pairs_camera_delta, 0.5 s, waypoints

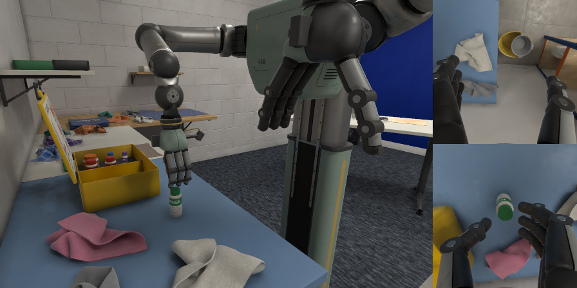R -121 98 711, 2 97 23, 51 19 -84, 40, tips 0 -30 145, 23 28 147, 0 28 147, -23 28 147. L 131 -21 329, 0 96 27, 52 23 -82, 126, tips 0 76 145, 23 -74 147, 0 -74 147, -23 -74 147. Base. Camera 412, 1 -96 -28

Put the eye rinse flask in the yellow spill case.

R: position x=+1 y=+30 z=+7 grip=+1 thumb thumb_x=+0 thumb_y=+0 thumb_z=+0 index index_x=+0 index_y=+0 index_z=+0 middle middle_x=+0 middle_y=+0 middle_z=+0 ring ring_x=+0 ring_y=+0 ring_z=+0 | L: position x=+0 y=+0 z=+0 | base forward=+0 left=+0 turn_left=+0.0
